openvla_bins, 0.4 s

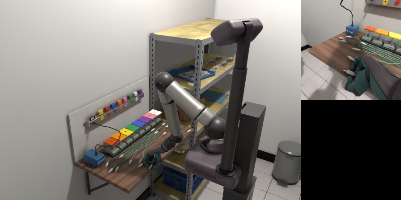R 2 392 1564, -18 98 -3, -92 -16 36, 11, tips 18 28 107, 18 65 107, 6 43 74, -10 41 66, -21 39 59. Base. Camera 1854, 0 -91 -41

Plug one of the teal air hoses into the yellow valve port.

128 128 128 128 128 128 18 128 132 128 128 124 128 128 128 128 128 128 128 128 128 128 128 128 128
